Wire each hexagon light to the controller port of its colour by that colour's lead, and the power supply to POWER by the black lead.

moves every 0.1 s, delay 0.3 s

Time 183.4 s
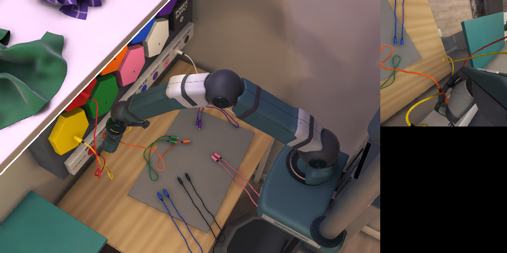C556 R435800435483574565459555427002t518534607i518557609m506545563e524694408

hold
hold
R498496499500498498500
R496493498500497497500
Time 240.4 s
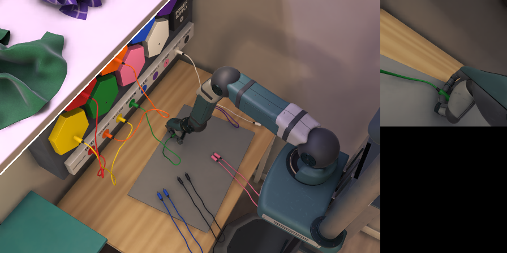C556 R486873485498600500427499568002t518533606i518557607m506544567e531737450

R499500499524471492500
R500500499524475494500
R500500499520481496500
R500500499514488498500
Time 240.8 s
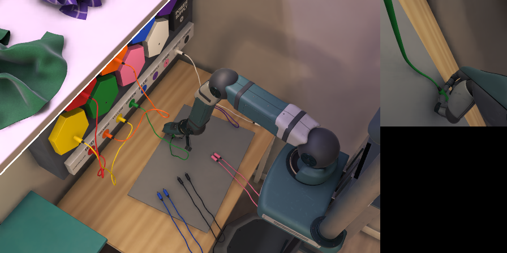C556 R486872486508594533404499528002t518533606i518557607m506544567e529737448

hold
hold
R500500501500500500500
hold
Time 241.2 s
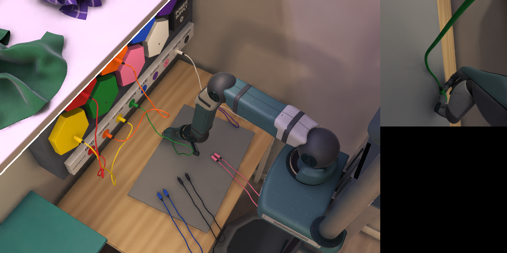C556 R486872486502582557400500503003t518533606i518557607m506544567e528740447

R500500500
hold
hold
hold
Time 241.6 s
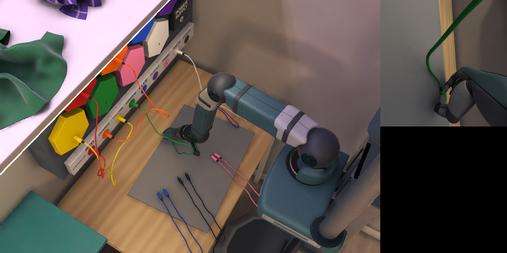C556 R486872487502582557400500503003t518533606i518557607m506544567e528740447

hold
R502495499t499502500i500497499m500500501
R506490497t500504499i501494498
R516485491t500508497i502491496m500500498
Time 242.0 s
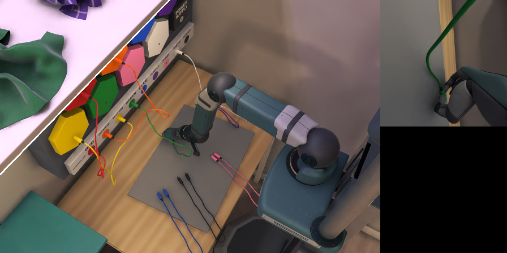C556 R486872486502582557400500503003t518533606i518557607m506544567e528740447

R527482484500501500500m500500497
R533481481t501510495i502489494
R535480480500501500500t501512494i502488493m500501497
R535477479500501499500t501514493i502486492
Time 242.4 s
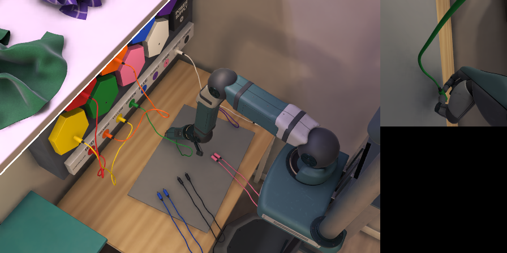C556 R490867484502582557400500504002t517533606i519557608m506544567e528736447

R534474477500500498500t502515491i504485490
R528469475500497497500t502517490i504483489
R521462472501494495500t502519489i504482487
R510455471501490492500
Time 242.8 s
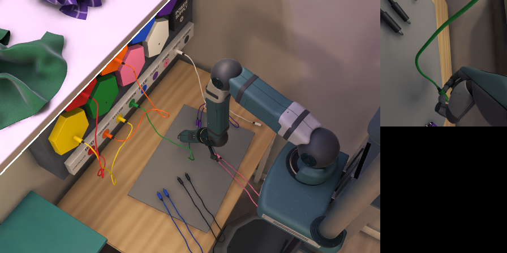C556 R503859475503582557400500505002t517534606i518556608m506545564e530725447

R499451470502486490500
R489449470502482489500t503518489
R484448470503481488500
R482447470503480488500
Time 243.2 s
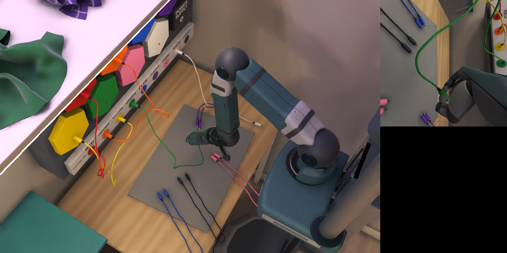C556 R512843464504581559400507496001t517535606i519556608m506545563e532708442

R481446469503479488500
R481447469503479489500
R481447469503480489500
R481446469503479489500
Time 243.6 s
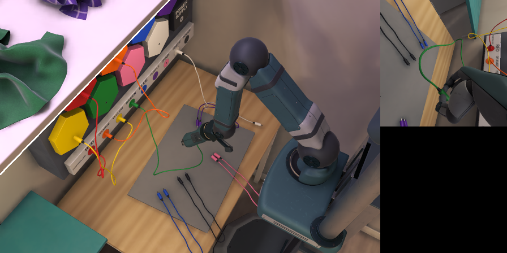C556 R506817449499577563409526467000t517535606i519556608m506545563e539682425

R480446469503479490500
R480446468503479490500
R480446468503479490500
R477447471503480491500
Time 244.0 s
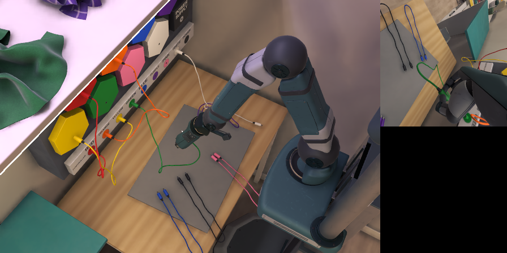C556 R498795436491575566429541443000t517535606i519556608m506545563e556664408

R471450477503482491500
R461460490503486493500
R452472503502491495500
R449487515501498497500
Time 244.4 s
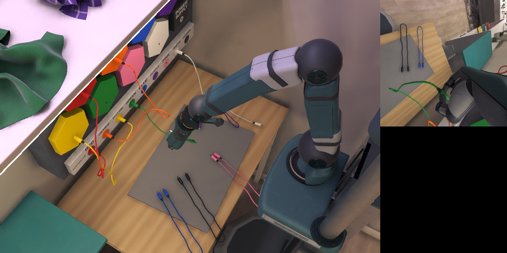C556 R491775425482573566451551430000t517535606i519556608m506545563e571657398

R449497523500502499500
R451502528500503500500
R453503529500503500500
R453503529500503501500
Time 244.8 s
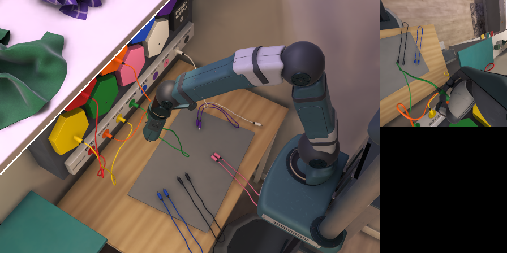C556 R472762425480573565465557425000t517535606i519556608m506545563e563660399

R455503528500503501500
R463503523500502501500
R472502517
R485501510
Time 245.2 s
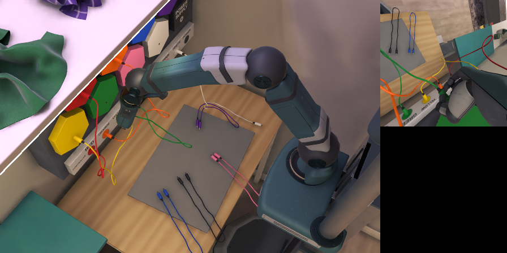C556 R449764438484573566462557427000t517535606i519556608m506545563e546670405

R496500504500500501500
Rt503516491i504483488m500500499
Rt503512494i503486491
Rt502507497i502490494m500501498
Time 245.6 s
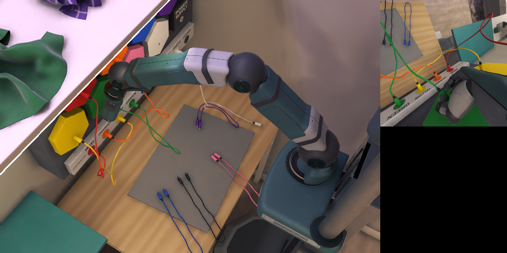C556 R439765444485573566461557428000t517535606i519556608m506545563e536679409

Ri502491494m500500499
hold
Rm500500501
hold
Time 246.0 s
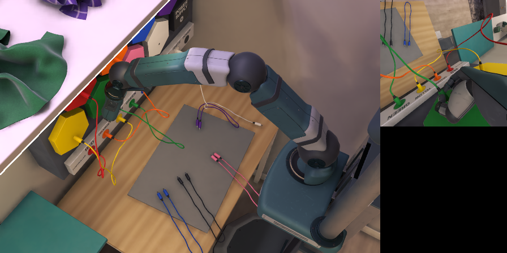C556 R439764444484573567461557428001t518535606i519556608m506545562e536679409

hold
hold
hold
hold
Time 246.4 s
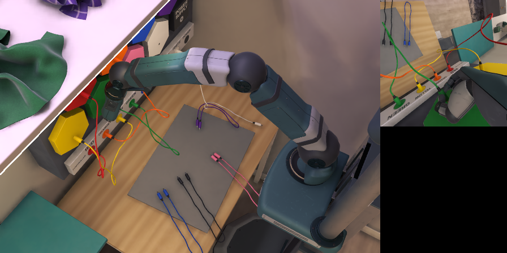C556 R439764444484573567461557428001t518534606i519556608m506545562e536679409

hold
R498500501500499499500
R497501502500498498500
R497501503500498498500
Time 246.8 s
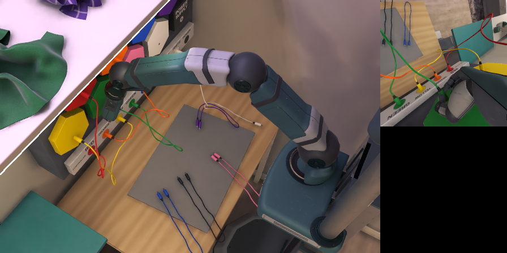C556 R439764444484573567461557428001t518534606i519556608m506546562e536679409

hold
R499500501
R498500501
R498500502
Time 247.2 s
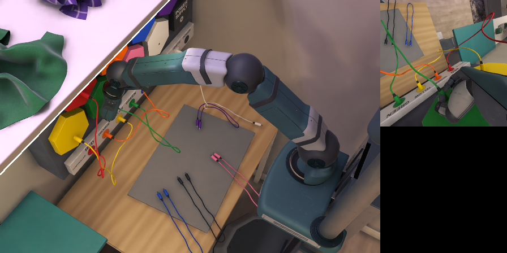C556 R438765445485573567463558427001t518534606i519556608m506546562e535681410

R498500503
R497500502t500509496i502490494
R497500500t500511495i502488493
R497500500t501513493i503487491
